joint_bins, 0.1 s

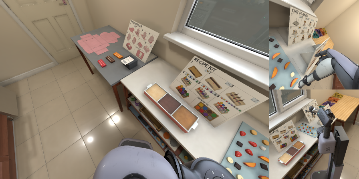R joints 77 136 110 104 -116 -98 87, 93 -629 295, 0 0 -100, -53 -85 0, 61, tips 13 -11 103, 13 89 104, 5 37 63, -9 34 56. Torso joints 760. Base. Head 8 56. Camera 121 10 661, 55 8 -83, 14 -99 0

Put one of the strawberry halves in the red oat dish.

128 128 128 128 128 128 128 192 128 128 128 128 128 128 128 128 128 128 128 128 128 130 131 131 128 128
